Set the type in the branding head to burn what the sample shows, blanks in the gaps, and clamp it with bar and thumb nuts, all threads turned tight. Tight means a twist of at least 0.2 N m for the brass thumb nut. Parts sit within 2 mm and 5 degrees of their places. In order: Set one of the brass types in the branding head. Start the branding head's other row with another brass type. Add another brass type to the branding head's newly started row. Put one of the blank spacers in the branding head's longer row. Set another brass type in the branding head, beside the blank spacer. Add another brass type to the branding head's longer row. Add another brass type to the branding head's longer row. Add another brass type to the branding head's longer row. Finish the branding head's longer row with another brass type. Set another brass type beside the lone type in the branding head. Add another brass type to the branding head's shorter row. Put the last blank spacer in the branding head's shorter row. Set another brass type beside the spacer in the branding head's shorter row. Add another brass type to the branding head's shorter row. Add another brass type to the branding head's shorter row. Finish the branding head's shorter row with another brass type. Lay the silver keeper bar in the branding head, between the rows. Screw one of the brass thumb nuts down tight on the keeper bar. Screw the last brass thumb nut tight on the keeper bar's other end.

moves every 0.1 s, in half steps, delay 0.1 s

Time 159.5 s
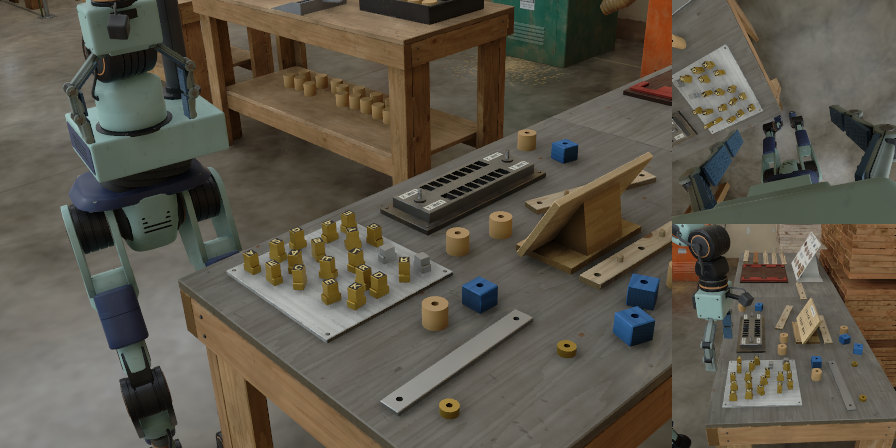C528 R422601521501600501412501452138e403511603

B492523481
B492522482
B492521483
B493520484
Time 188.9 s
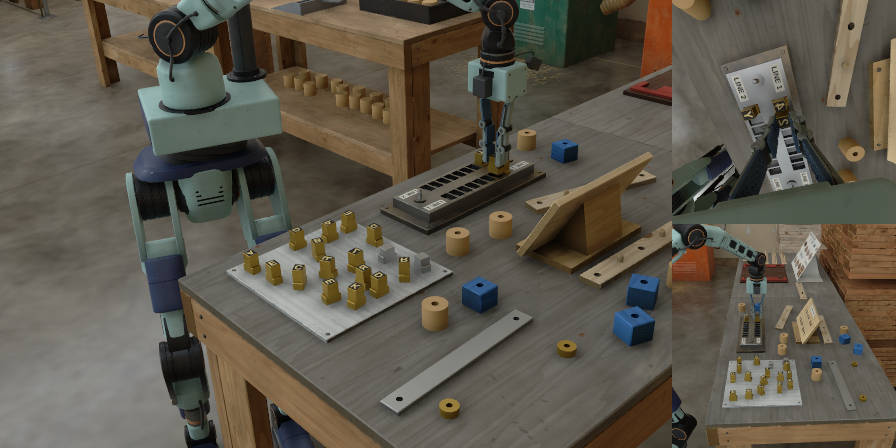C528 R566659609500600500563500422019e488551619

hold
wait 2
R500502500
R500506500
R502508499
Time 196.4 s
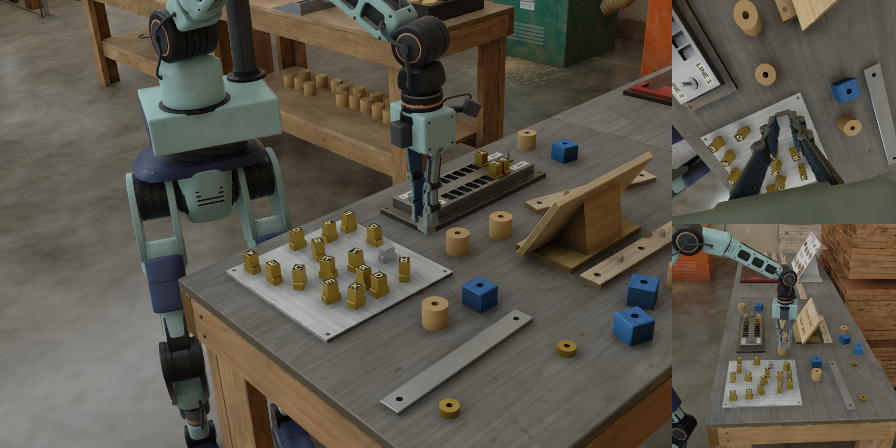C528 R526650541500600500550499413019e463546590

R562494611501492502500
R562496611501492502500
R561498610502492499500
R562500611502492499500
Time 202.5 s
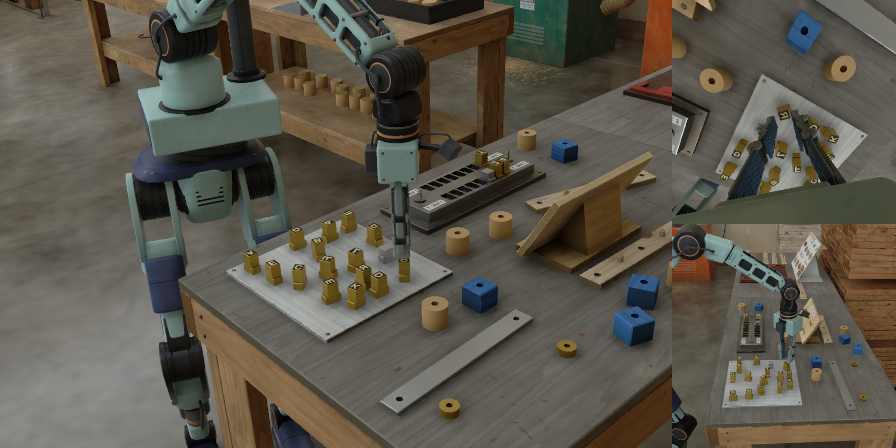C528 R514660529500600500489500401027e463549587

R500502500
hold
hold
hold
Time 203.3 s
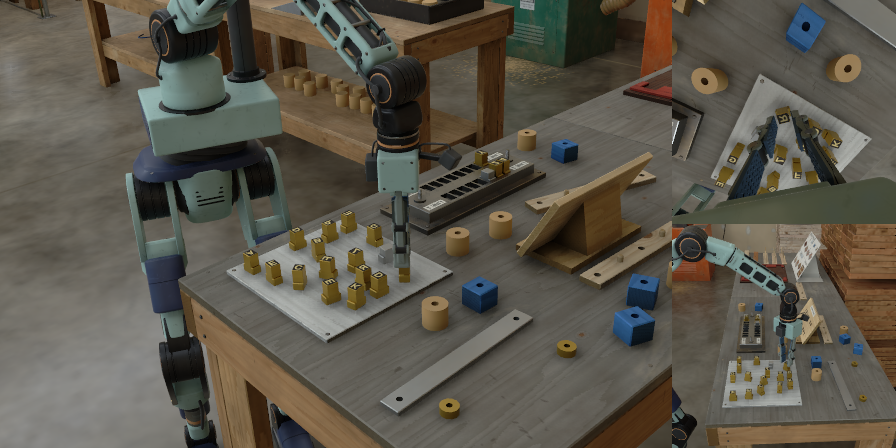C528 R514664529500600500489500401027e464550586

R500516500
R500508500
hold
hold
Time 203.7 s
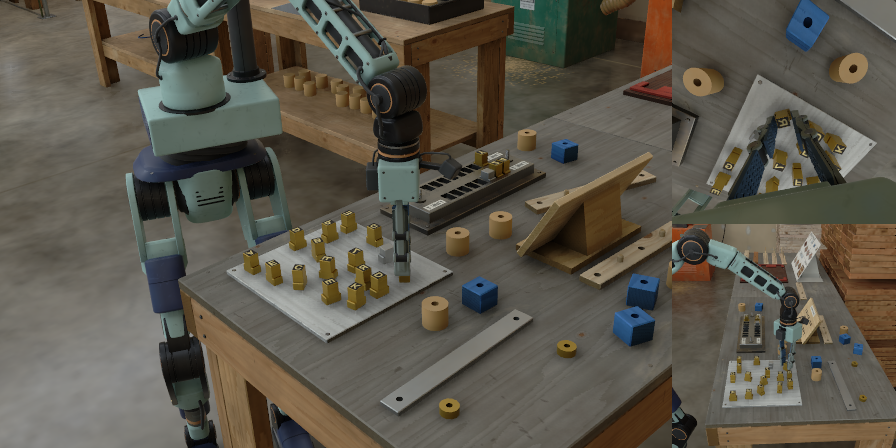C528 R514667529500600500489500401027e464552585

R500500500500500500486
hold
hold
hold
hold
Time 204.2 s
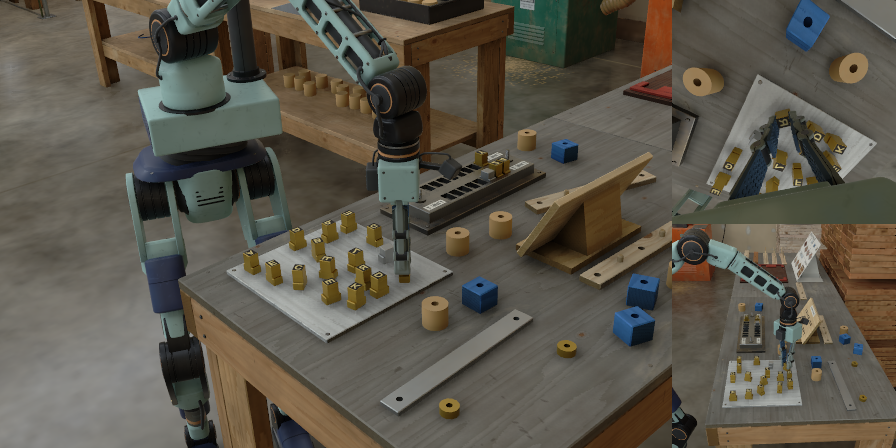C528 R514667529500600500489500401020e464552585

R500500500500500500492
hold
hold
R500490500
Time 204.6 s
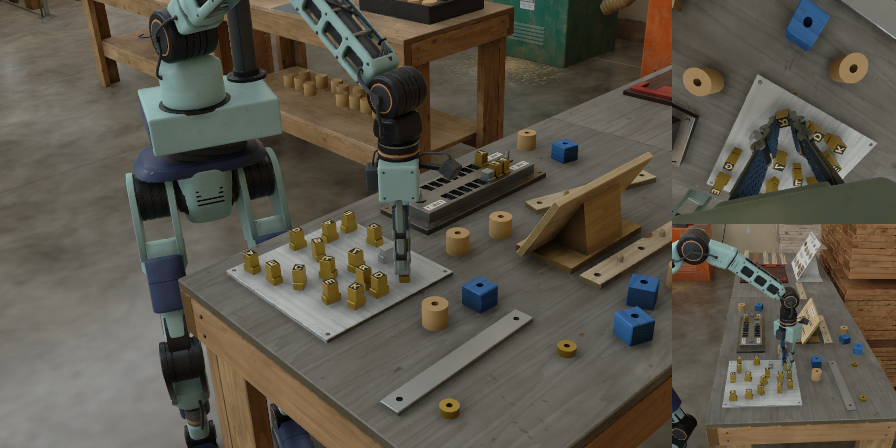C528 R514667529500600500489500401019e464552585

R500478500
R500458500
R503440503
R514428521500494500500
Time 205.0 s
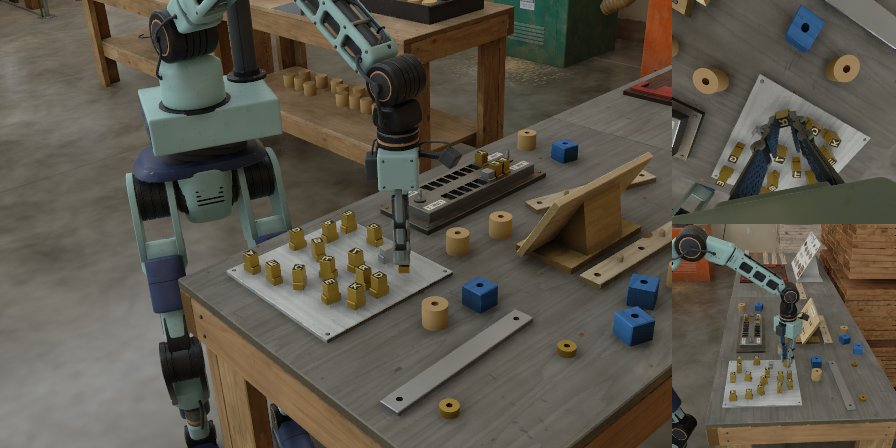C528 R514661529500600500489500401019e463550586

R527430546500486500500
R545454579500476500500
R559480602500466500500
R567494614501462502500
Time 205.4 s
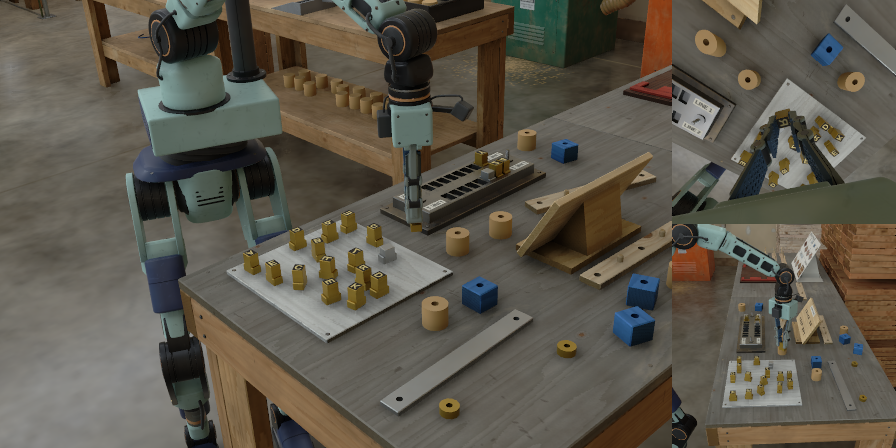C528 R522649542501600499503499400019e462542593

R567496616502462501500
R567498614502464499500
R567498616502462499500
R567498616502462499500
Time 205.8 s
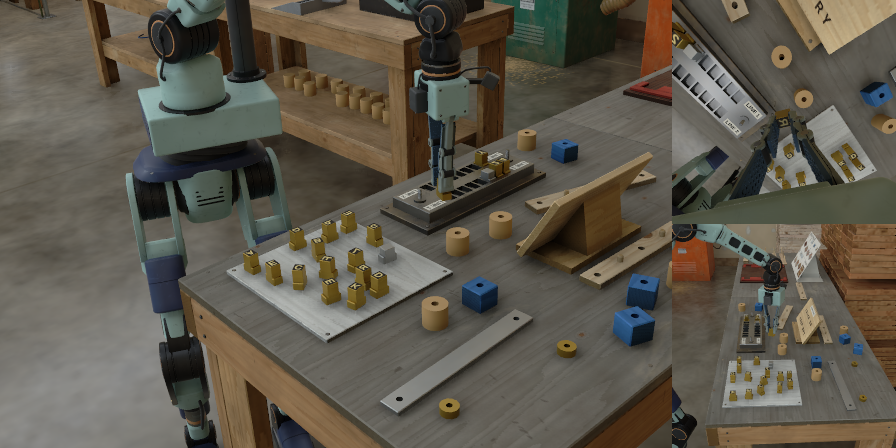C528 R536648566500600500531500405019e467538603

R567498616500462500500
R567500614500464500500
R564504611500466500500e539512543
R550516584501478498500
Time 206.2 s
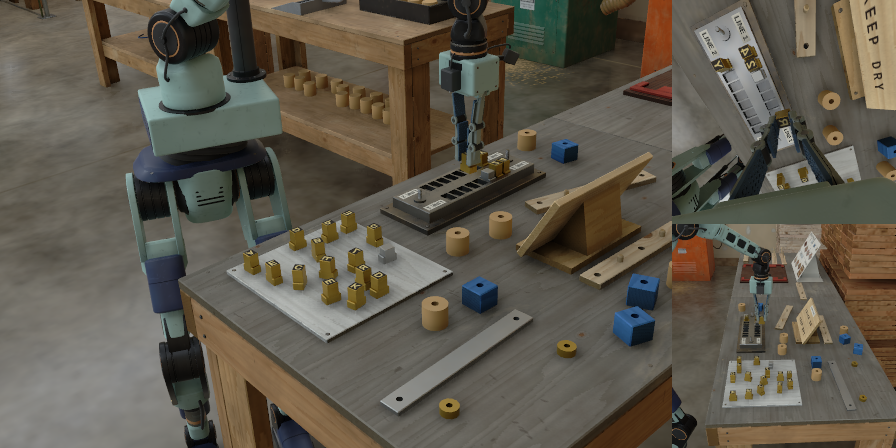C528 R551648592499600500556500417019e475539611

R532530555501490498500
R516536527501496498500
R504534507
R499530498
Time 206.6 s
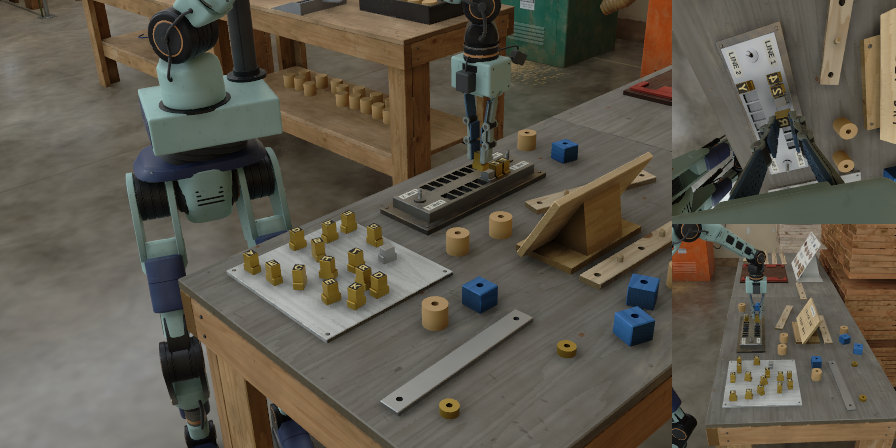C528 R557655602500600500563500422019e481543616

R499522498
R500514500
hold
hold
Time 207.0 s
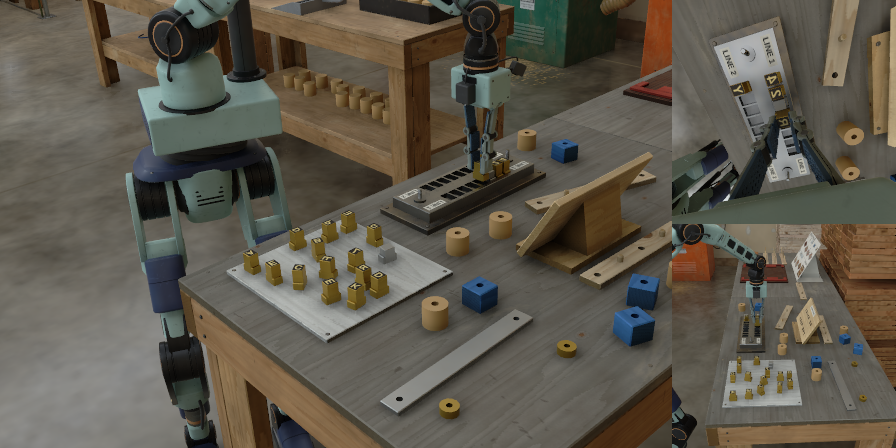C528 R557659602500600500563500422019e482545615

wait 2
R500502500
R500506500
R498510499
R498510501
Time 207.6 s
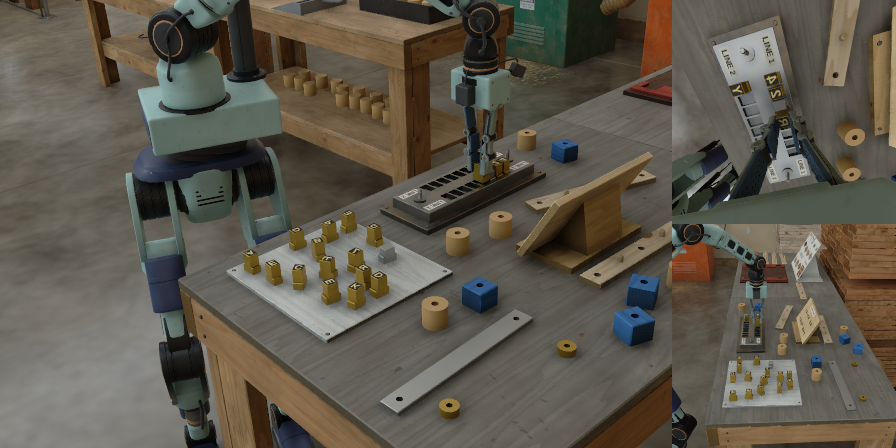C528 R557660602501600500563500422019e483545615

R500510500
R500510500
R500510500
R500508500
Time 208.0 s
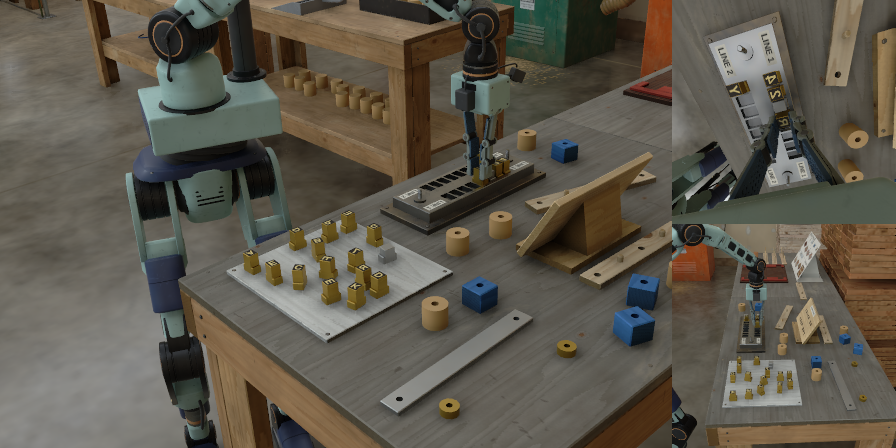C528 R557662602501600500563500422019e483546615

R500506500
hold
R500502500
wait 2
R500502500501500502510
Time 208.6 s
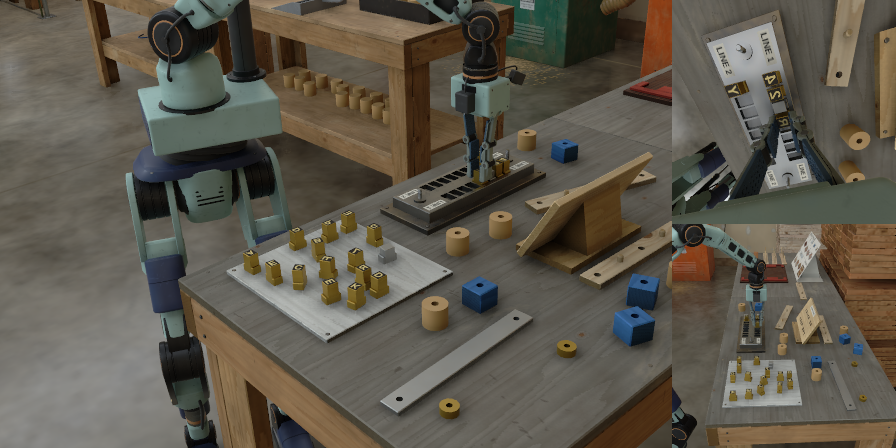C528 R557663602501600500563500422019e484547615

R500500500501500502508
hold
hold
hold
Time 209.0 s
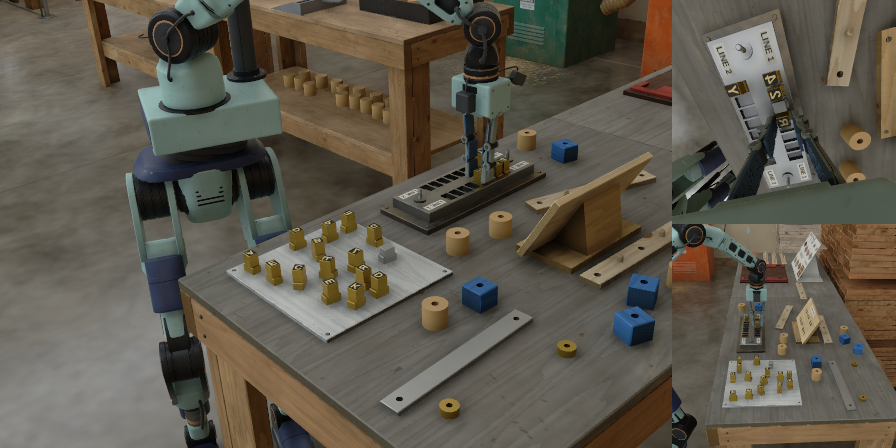C528 R557663602500600500563501422027e484548615

hold
R500500500
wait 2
R500494500
R500484500
R500472500
R495464497
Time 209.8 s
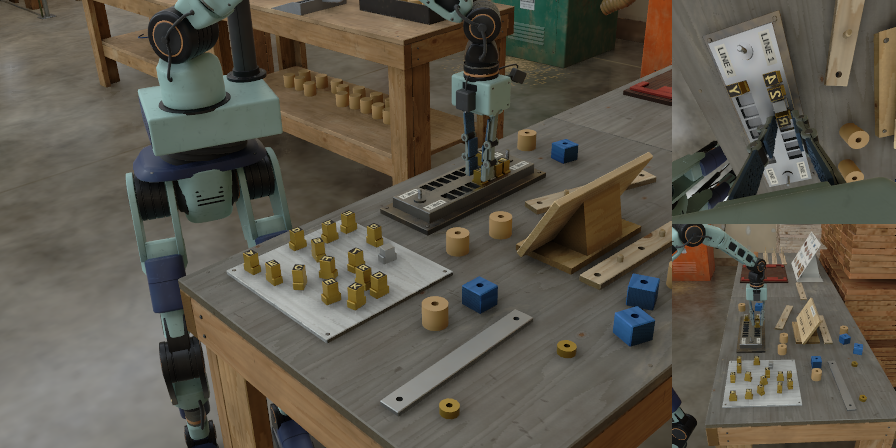C528 R557661602500600500563500422027e483547615

R466466480
R431472461
R406484445500498500500
R394494438
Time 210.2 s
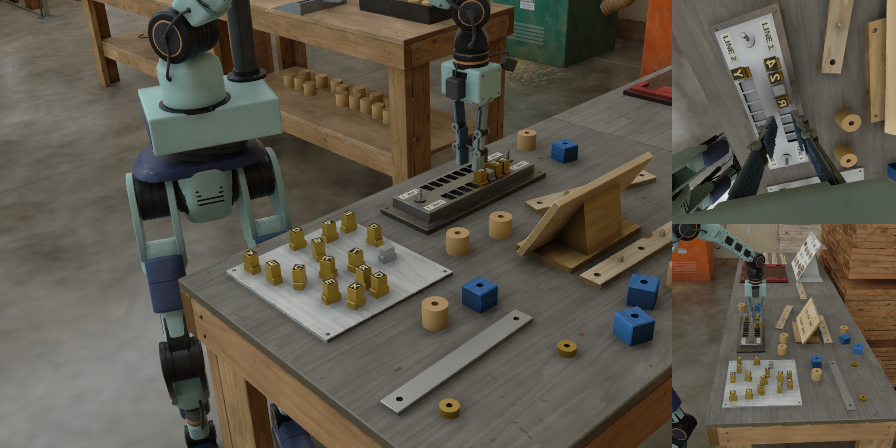C528 R550655598500600500563500422027e477540614

R389500437
R387500438
R387500438500498500500
R387500436
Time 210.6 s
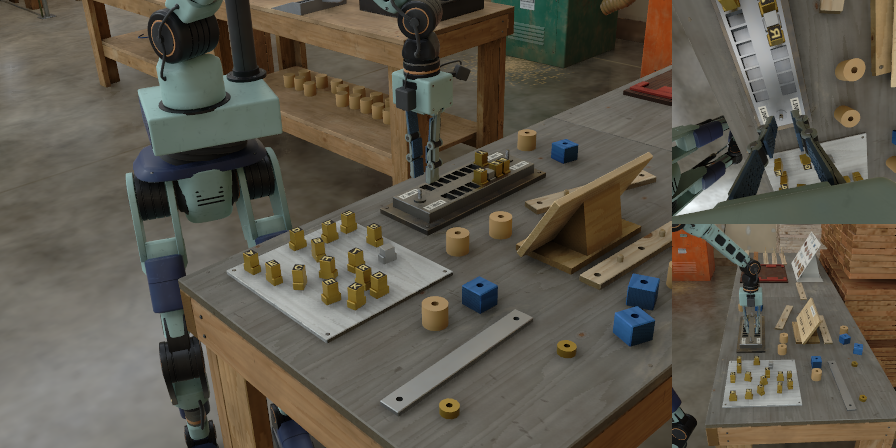C528 R526654584501600500563500423027e462530609

R387500436501498502500
R387500438
R387500438
R389500437e452486492
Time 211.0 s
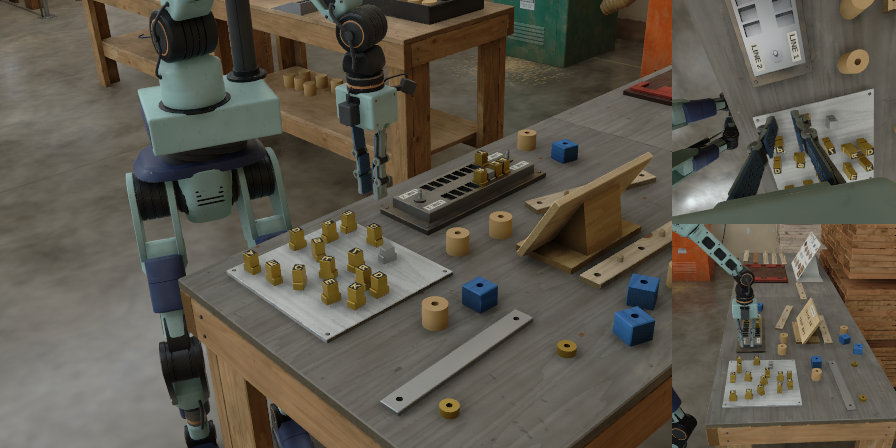C528 R501654570501600500565500424027e447524605

R389498435499498502500
R387500436
R389500435
R389502437
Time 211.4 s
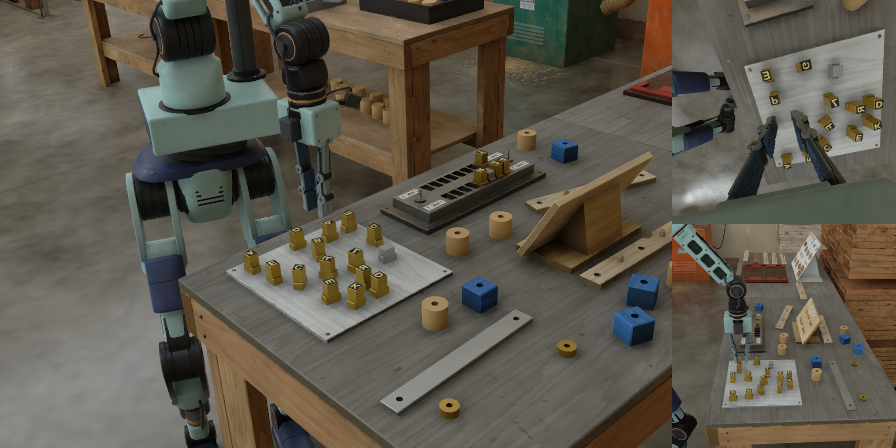C528 R477654557500600500565500424027e436522603

R397506443
R407514449
R438526465
R468534482
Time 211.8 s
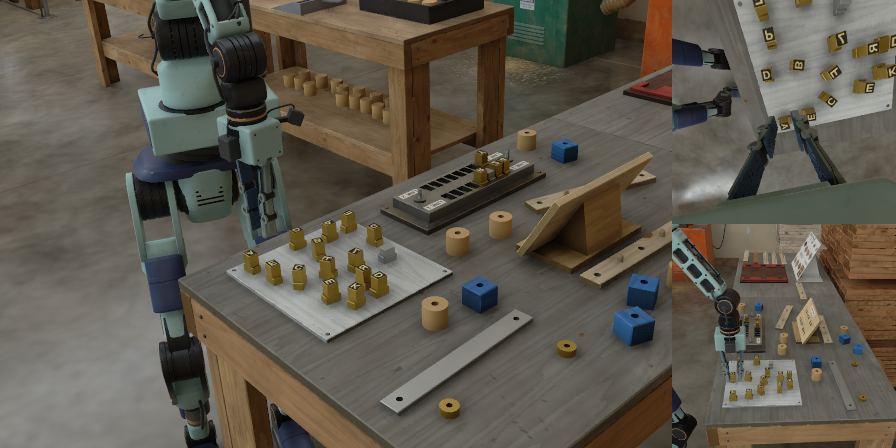C528 R454655545500600500565500424027e426523598

R490524492
R499510498498498501500
hold
R501500502500500500500
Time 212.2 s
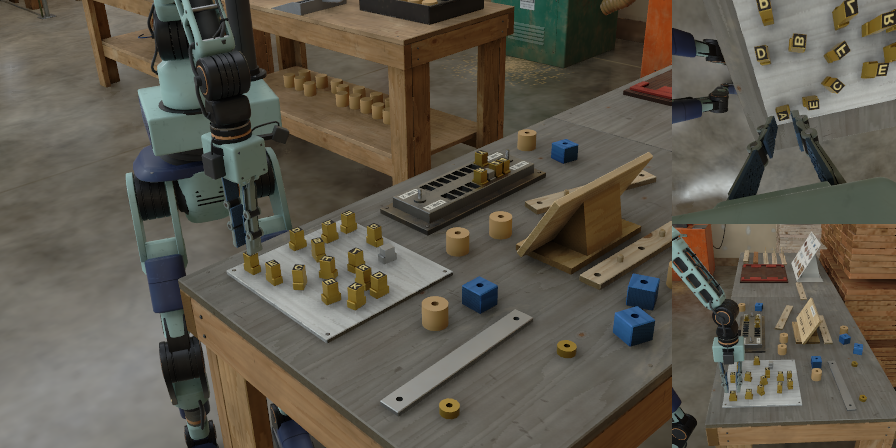C528 R450660542500600500566500425027e425525594

hold
hold
hold
R502512499
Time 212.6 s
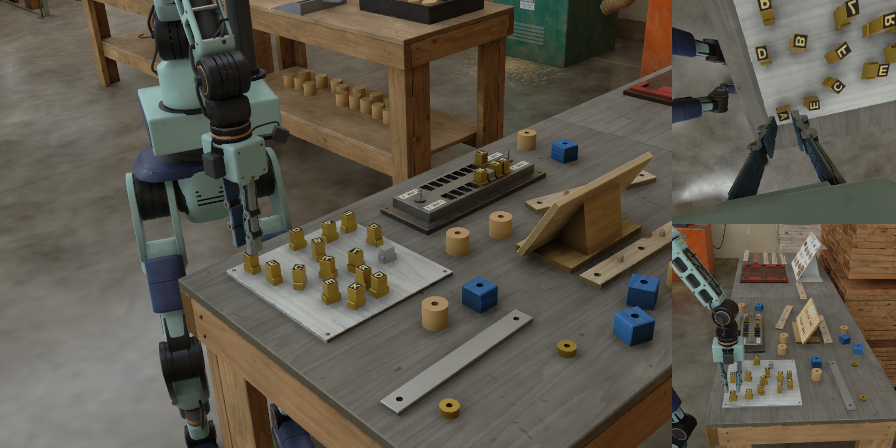C528 R450660542500600500566500425027e425525594

R502524501
R500528500
R498526501
R500516500
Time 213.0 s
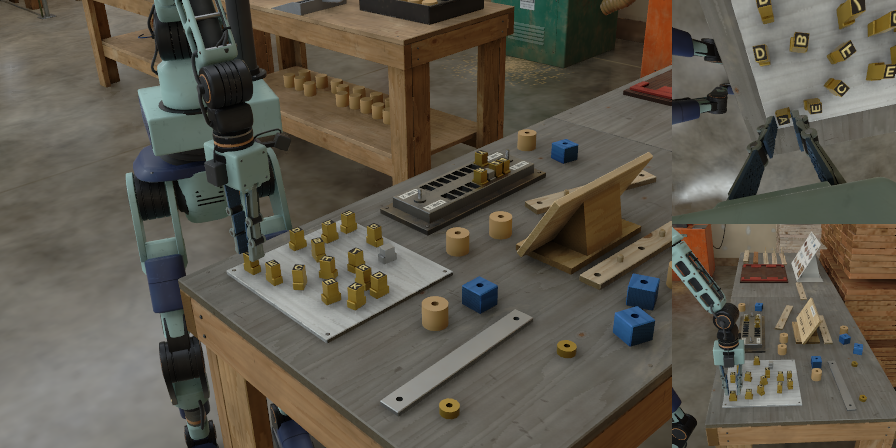C528 R450664542500600500566500425027e426527592

R500508500
hold
hold
R500500500500500500486
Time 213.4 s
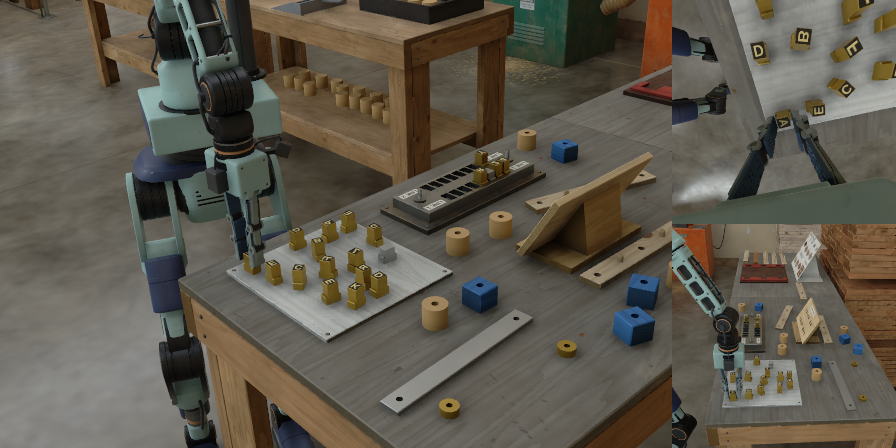C528 R450667542500600500566500425027e426528590

hold
hold
hold
hold
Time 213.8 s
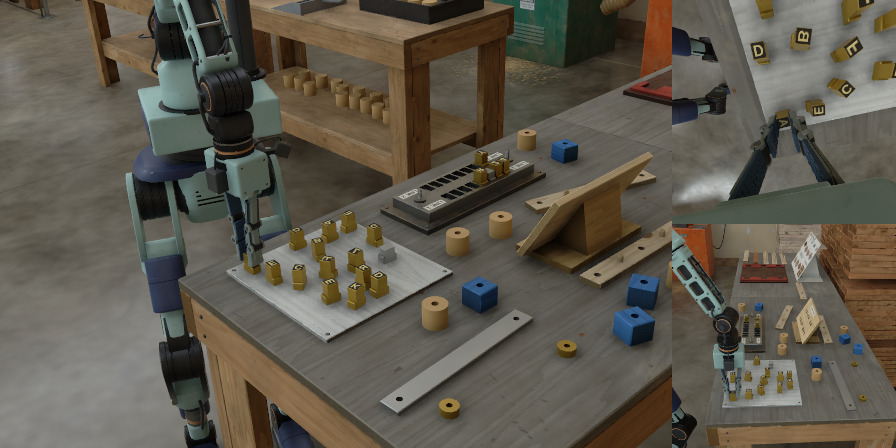C528 R450667542500600500566500425020e426528590

R500500500500500500492
hold
hold
R500490500
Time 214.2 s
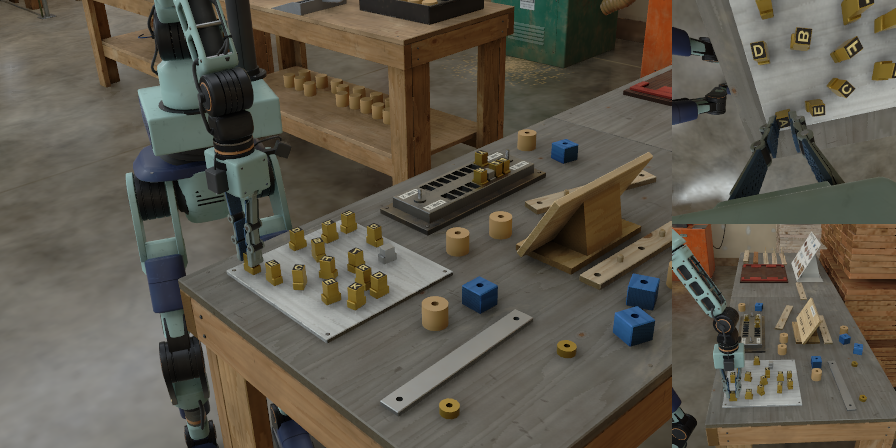C528 R450667542500600500566500425019e426528590

R500478500
R500458500
R504440501
R519432509
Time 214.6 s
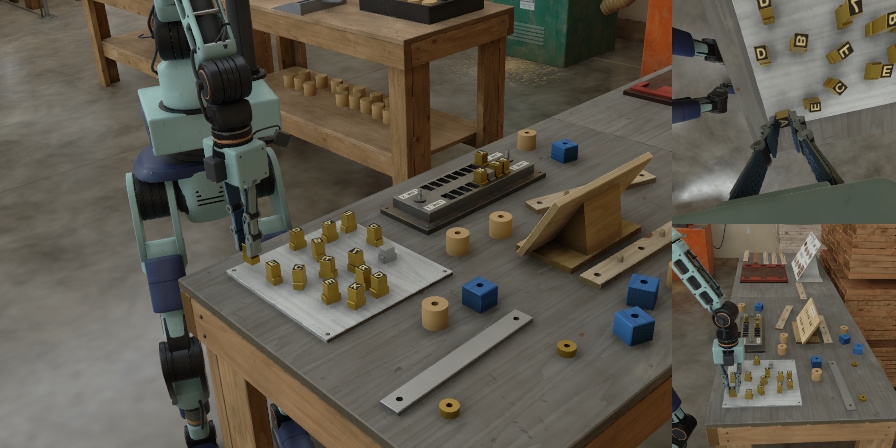C528 R450660542500600500566500425019e425526593

R539434522
R571456538
R595480552500502500500
R605494558
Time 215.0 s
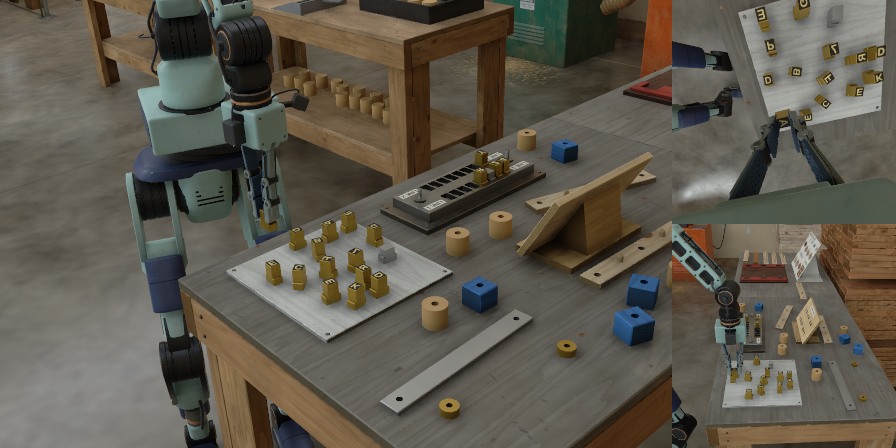C528 R462649548500600499565499424019e427520603

R608496559
R608498559502500499500
R610500561502502499500
R608500559
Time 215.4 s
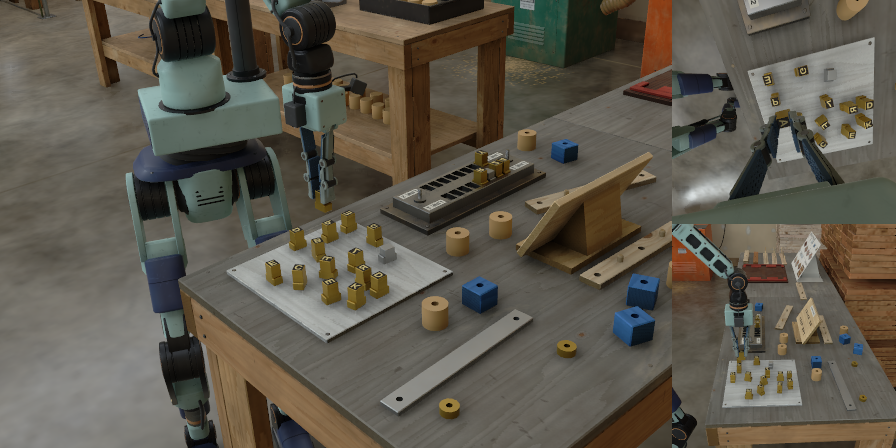C528 R485648561499600500565500424019e436520606

R606498560
R608498559
R608498559
R608498559501502498500e560522515
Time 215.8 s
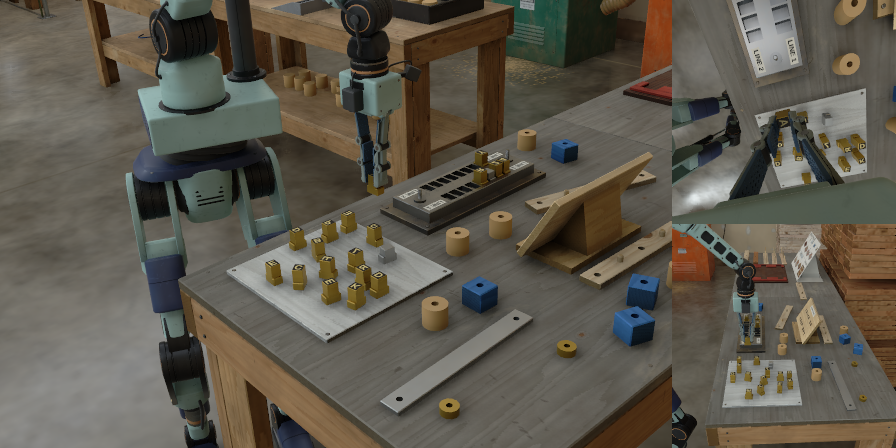C528 R508648574499600500564500423019e448523607

R608498559
R608498559
R605500558
R605502558499502498500
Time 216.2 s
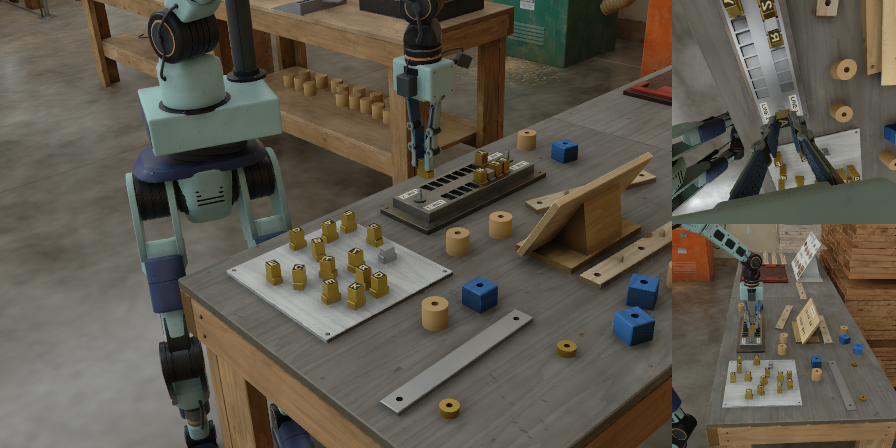C528 R532648587499600500563501423019e461529610

R598506556
R576516543
R551530527
R524536510
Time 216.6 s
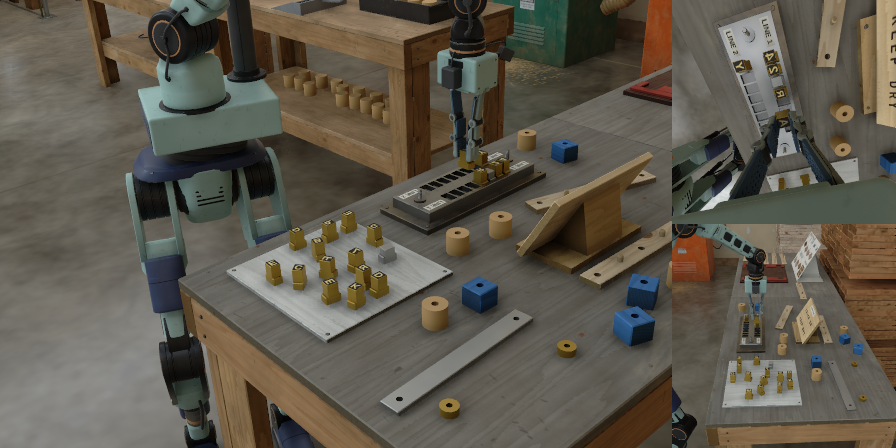C528 R551651597499600500563500422019e475538613

R507534502
R498528501
R498522501
R500512500
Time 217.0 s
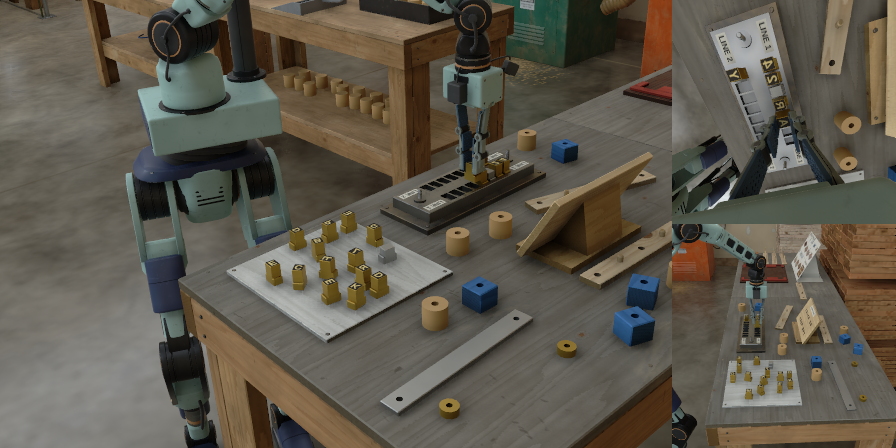C528 R553658598500600500563500422019e479543613

R499504498
hold
hold
R500500500
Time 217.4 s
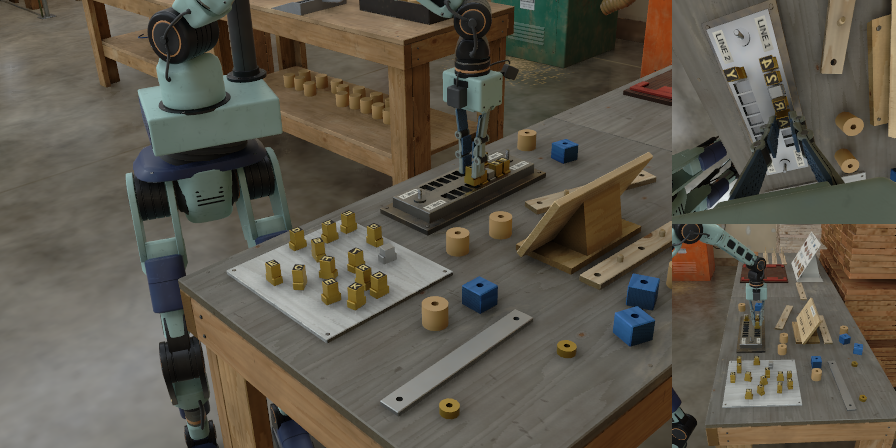C528 R553659598500600500563500422019e480543613

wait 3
R501500502
R502504501
R502508501
R500510500
R498510501
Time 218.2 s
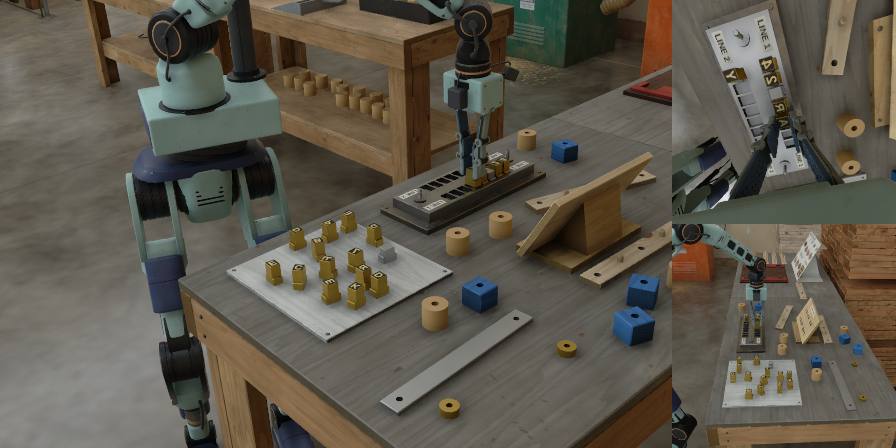C528 R553660598500600500563500422019e480544613

R500512500
R500514500
R500508500
R501504502
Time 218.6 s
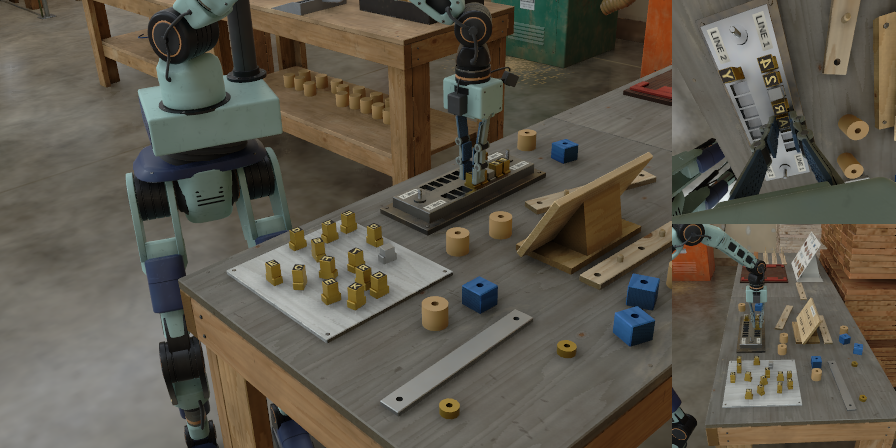C528 R553663598500600500563500422019e481545612

hold
hold
R500502500500500500510
R500500500500500500508
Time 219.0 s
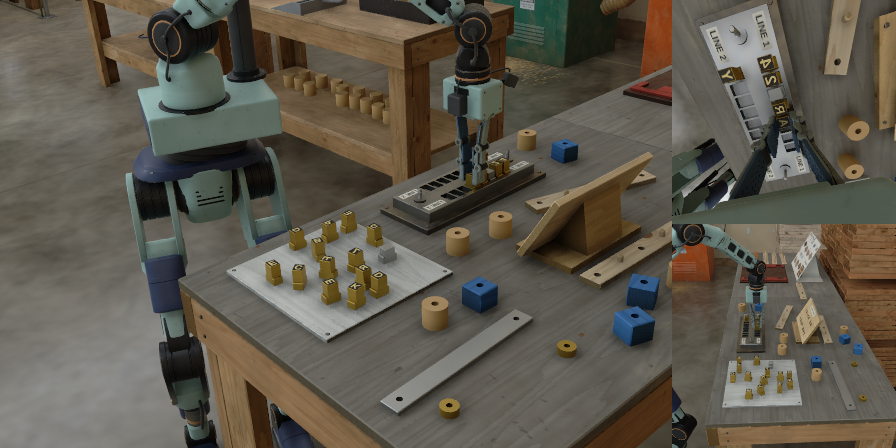C528 R553663598500600500563500422019e481545612

hold
hold
hold
hold
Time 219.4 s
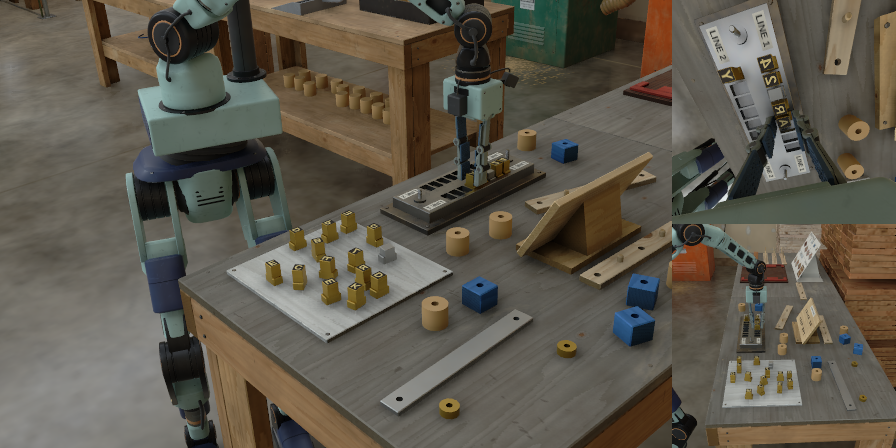C528 R553663598500600500563500422029e481545613

hold
hold
R500494500
R500484500
R500472500
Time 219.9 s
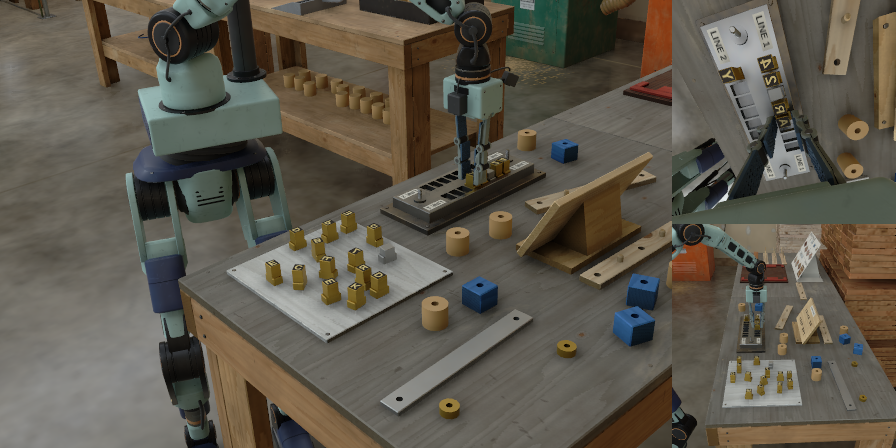C528 R553662598500600500563500422027e481545613

R496464495
R480466466500508500500
R459474433500522500500
R441488406502542501500
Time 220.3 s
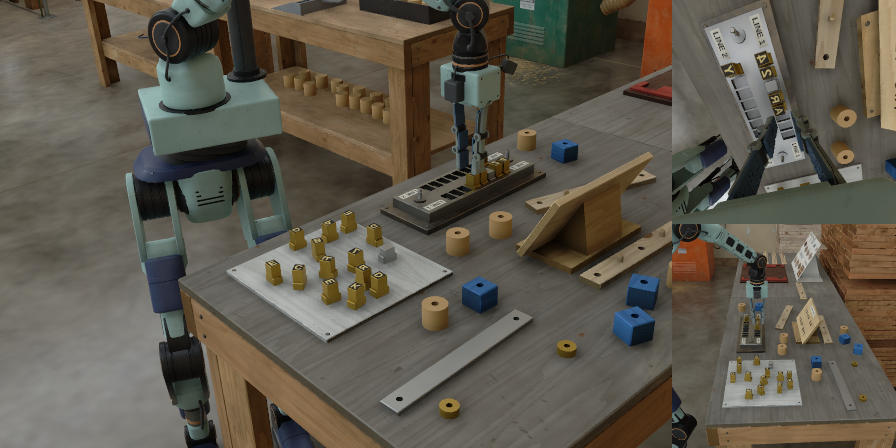C528 R550655593500600499559499419027e478541612

R436498395502560499500
R434502390500568500500
R432500390500570500500
R432498390501570502500
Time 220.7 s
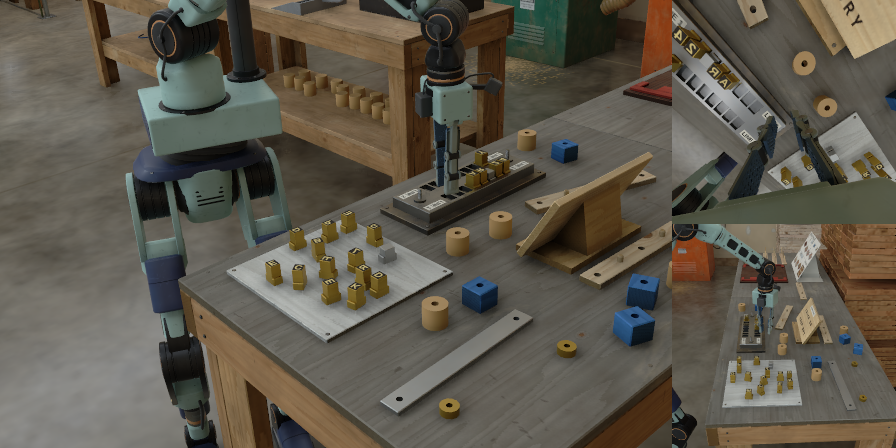C528 R536654571500600500518500402027e470538606

R432500390501568502500
R432502390498568501500
R432500388498570501500
R432500390500568500500
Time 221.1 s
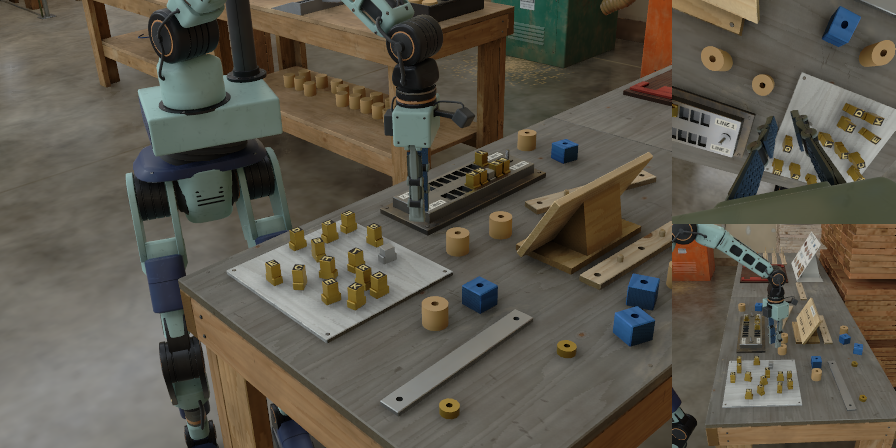C528 R521654547500600500466500406027e465540598

R435502391500566500500
R437506399498558501500
R447514415498544501500
R466526443498526501500
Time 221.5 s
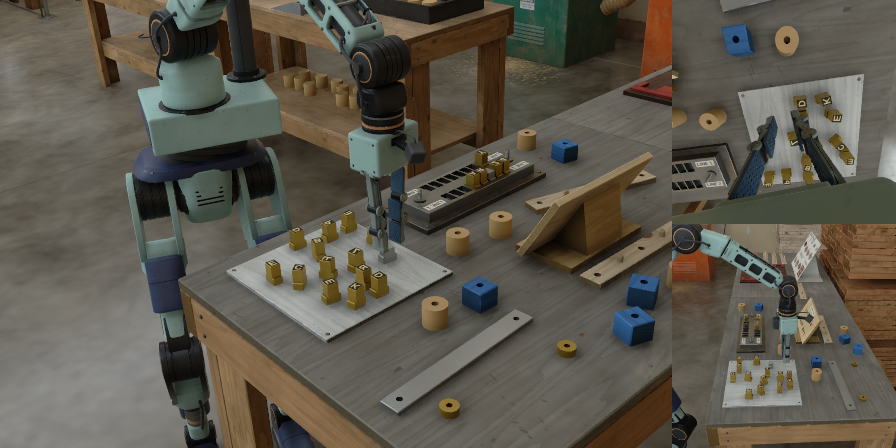C528 R507655525500600500428500431027e462545589

R481534468498510501500
R495524489
R498510499
R500502500500500500500
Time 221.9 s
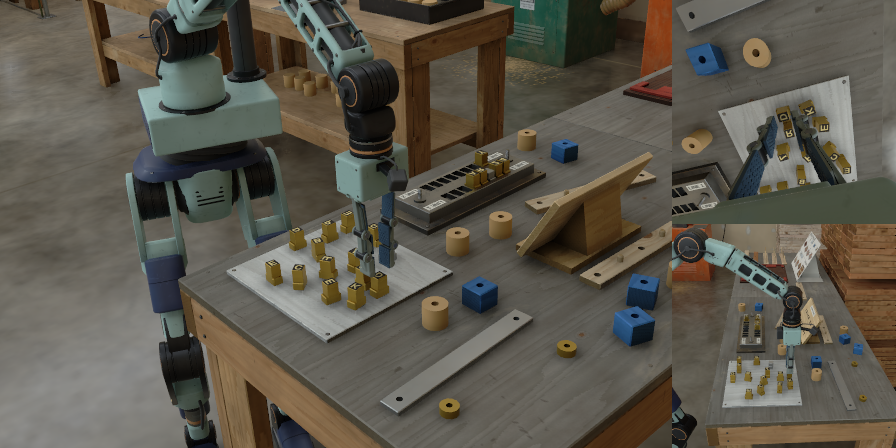C528 R504660518500600500422500437027e462551584

R500500500
hold
hold
R500512500
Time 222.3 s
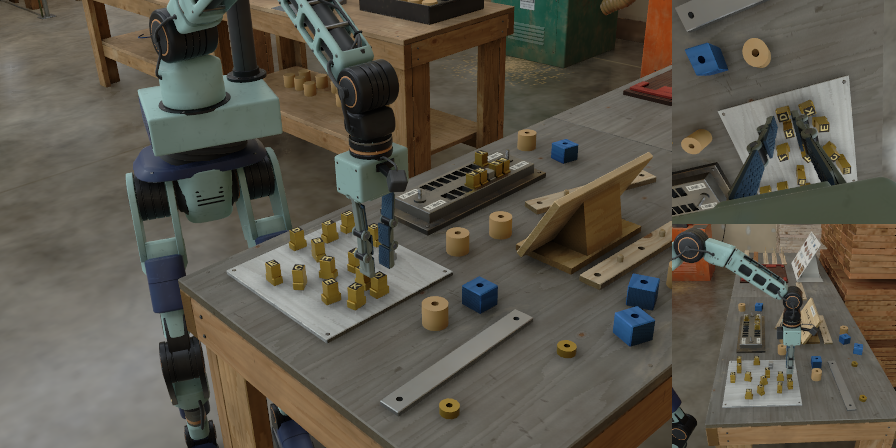C528 R504660518500600500422500437027e462551584

R502524499
R502530499
R500524500
R500514500
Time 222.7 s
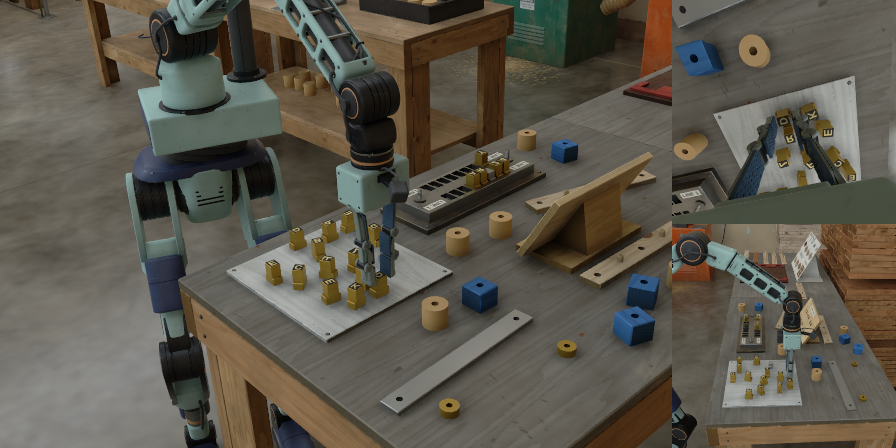C528 R504665518500600500422500437027e463553583

R500508500
hold
hold
R500500500500500500486
